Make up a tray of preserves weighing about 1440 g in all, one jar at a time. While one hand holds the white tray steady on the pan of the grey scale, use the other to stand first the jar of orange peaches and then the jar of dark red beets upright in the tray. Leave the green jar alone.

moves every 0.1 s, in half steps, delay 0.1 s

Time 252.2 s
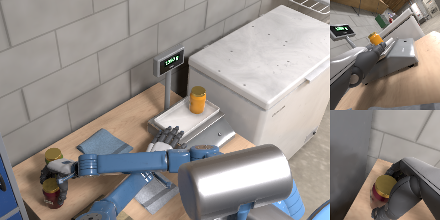C542 R395850514468593484435490575101t521505677i530629678m506627678r482630673l461630654e548792507 L517863569524584549465554424042t579353606i538296637m506282645r475294638l444329625e456783422

Rt500505500i500499500m500498499r500497500 Li500500501
Rt500499500r500499500
Rt500501500i500496500m500497500r500497500l500497501
Rt500503500m500495501r500495500l500493501
Rt500503500i500496500
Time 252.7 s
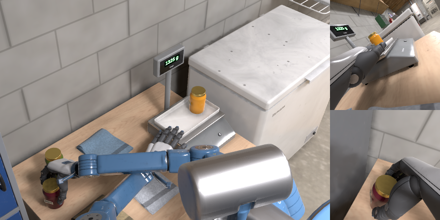C542 R395850514468593484435490575096t521507677i530625678m506624678r482625673l461628655e548792507 L517863569524584549465554424043t579353606i538296637m506282645r475294638l444329625e456783422

Rt500503500i500496500m500495500r500495500l500496500
Rt500503500i500496500m500495500r500495500l500497500
Rt500503500i500496500m500494500r500495500l500496500
Rt500504500i500495500m500494500r500495500
Rt500504500i500495500m500494500r500495500l500497500 Li501500500
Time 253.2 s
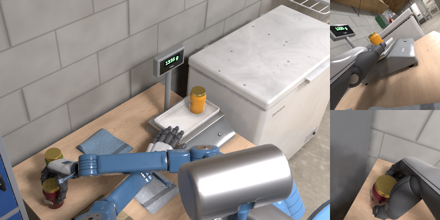C542 R395850514468593484435490575083t521513677i530618678m506615678r482617673l461618656e548792507 L517863569524584549465554424042t579353606i538296637m506282645r475294638l444329625e456783422

Rt500504500i500495500m500499500r500495500l500497500
Rt500504500i500501500r500495500l500497500
Rt500504500i500501500m500501499r500495500l500497500
Rt500508499i500495499m500495498l500496500 Li500500499
Rt501518498i500488499m500492498
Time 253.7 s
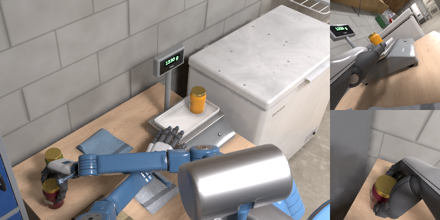C542 R395850514468593484435490575076t521517677i530615678m506613678r482609673l461614655e548792507 L517863569524584549465554424043t579353606i538296637m506282645r475294638l444329625e456783422

Rt502526496i499484498m500489498 Li500501500
R501490499
R501476499t501527496i499483498m501488498r500498500l500497500 Lr500506506
R504450502r500497500 Li500501502
R507420504
